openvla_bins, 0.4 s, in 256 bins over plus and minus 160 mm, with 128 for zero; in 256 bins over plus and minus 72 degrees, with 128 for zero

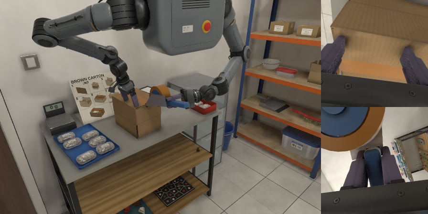R 42 -20 1059, -94 24 -26, 16 94 29, 26. L -164 -31 1221, 22 79 57, -65 -32 69, 94. Base. Camera 714, -3 -90 -44

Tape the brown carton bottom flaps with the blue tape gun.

128 150 140 130 127 130 0 128 128 128 128 128 128 255 128 128 128
